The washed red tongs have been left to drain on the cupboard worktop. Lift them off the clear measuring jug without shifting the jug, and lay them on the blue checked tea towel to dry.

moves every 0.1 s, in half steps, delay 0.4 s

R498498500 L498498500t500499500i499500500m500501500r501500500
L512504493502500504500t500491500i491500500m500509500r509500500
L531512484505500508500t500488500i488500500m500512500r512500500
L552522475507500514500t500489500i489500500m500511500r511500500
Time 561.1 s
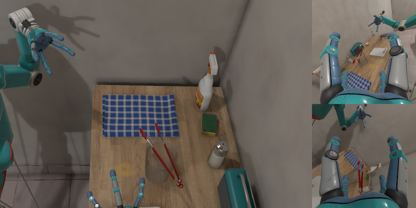C550 R498732367474508596595485527126t500427623i572500623m500572623r428500623e456772302 L438725481567507426433463435126t500573623i573500623m500427623r427500623e398793520

L568528470509500517500t500492500i489500500m500511500r511500500
L578532465509498519500t500494500i489500500m500511500r511500500
L584536461511498521500t500495500i489500500m500511500r511500500
L586538458511498521500t500495500i489500500m500511500r511500500
L588536460511498521500t500494500i489500500m500511500r511500500e550478491
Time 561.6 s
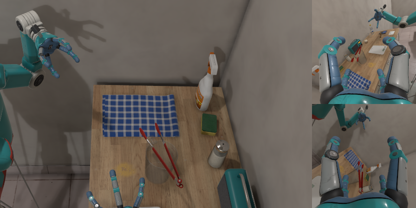C550 R498732367474508596595485527126t500427623i572500623m500572623r428500623e456772302 L447729477566515427436461434107t500560623i560500623m500440623r440500623e400793519

L588536460512498523500t500492500i489500500m500511500r511500500e555476486
L588538458512500523500t500491500i488500500m500512500r512500500e557474484
L588538458512500523500t500491500i488500500m500512500r512500500e559472480
L588538458511498521500t500491500i487500500m500513500r513500500
L587538456511498521500t500488500i487500500m500513500r513500500
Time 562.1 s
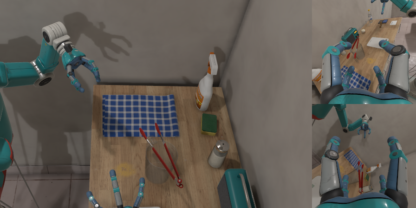C550 R498732367474508596595486527126t500427623i572500623m500572623r428500623e456772302 L470740467562535430445456429081t500551624i544500624m500456624r456500624e410788519

L587538454512498523500t500487500i494500500m500506500r506500500
L587538454512498523500t500487499i494500499m500506499r506500499
L587538454511498521500t500496499i493500498m500507498r507500498e563468448
L585538452511498521500t500489496i480500492m500520492r520500492e560468442
L583538453511500521500t500498499i498500499m500502499r502500499e558460440
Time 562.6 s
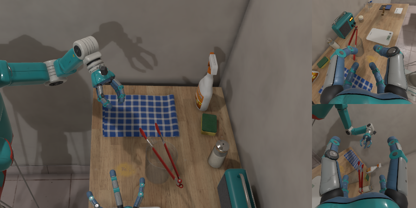C550 R498732367474508596595486527126t500427623i572500623m500572623r428500623e456772302 L494752455552555435455453424048t500535624i526500624m500474624r474500624e426780513

L577536455509500521500t500489497i489500495m500511495r511500495e552458441
L567532458509498517500t500500502i509500504m500491504r491500504e546460439
L554526464507498514500t500498500i498500500m500502500r502500500
L544518471507498512500t500503503i509500504m500491504r491500504
L527510482505500508500t500502501i506500502m500494502r494500502
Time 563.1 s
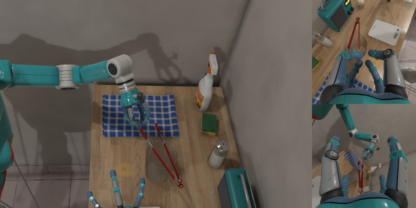C550 R498732367474508596595486527126t500427623i572500623m500572623r428500623e456772302 L518764443539572442465453419023t500523621i514500620m500486620r486500620e442770499

L510502493
hold
hold
hold
hold
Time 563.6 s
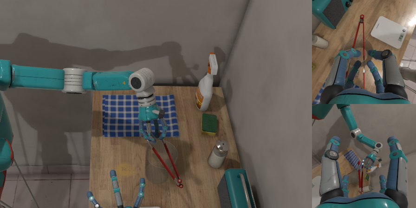C550 R498732367474508596595486527126t500427623i572500623m500572623r428500623e456772302 L529771436530579447471454416028t500522623i520500623m500480623r480500623e452760486

hold
hold
hold
L496494500
hold
